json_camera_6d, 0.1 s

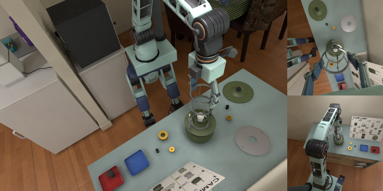R 218 -2 651, 19 61 77, 49 61 -61, 90. Base. Camera 1706, -20 -60 -77
{"arm": {"position": [0.218, -0.002, 0.651], "rotation": [0.848, -0.498, 0.184, 0.494, 0.615, -0.614], "gripper": 0.090}, "base": [0.000, 0.000, 0.000]}

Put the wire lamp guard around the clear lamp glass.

{"arm": {"position": [0.223, 0.013, 0.671], "rotation": [0.847, -0.498, 0.185, 0.495, 0.615, -0.614], "gripper": 0.082}, "base": [0.000, 0.000, 0.000]}
